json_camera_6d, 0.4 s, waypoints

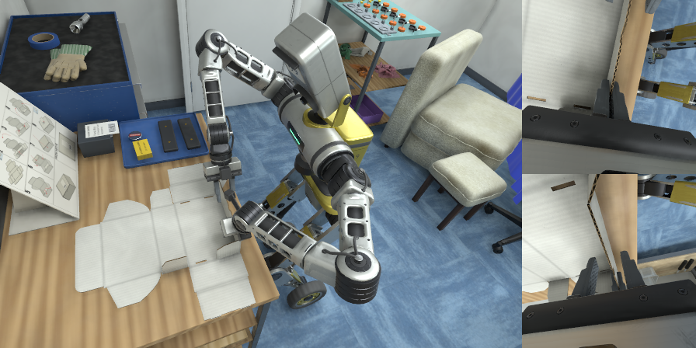R -114 72 1031, 6 91 40, 93 -20 31, 36. L -79 171 987, -25 31 92, 93 -19 32, 3. Base. Camera 902, 10 -67 -73
{"right": {"position": [-0.114, 0.072, 1.031], "rotation": [-0.363, -0.355, 0.862, 0.930, -0.197, 0.310], "gripper": 0.036}, "left": {"position": [-0.079, 0.171, 0.987], "rotation": [-0.276, -0.930, 0.244, 0.929, -0.193, 0.315], "gripper": 0.003}, "base": [0.000, 0.000, 0.000]}

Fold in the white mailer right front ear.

{"right": {"position": [-0.113, -0.001, 1.074], "rotation": [-0.361, -0.351, 0.864, 0.930, -0.206, 0.305], "gripper": 0.041}, "left": {"position": [-0.079, 0.173, 0.989], "rotation": [-0.278, -0.930, 0.242, 0.929, -0.195, 0.315], "gripper": 0.000}, "base": [0.000, 0.000, 0.000]}
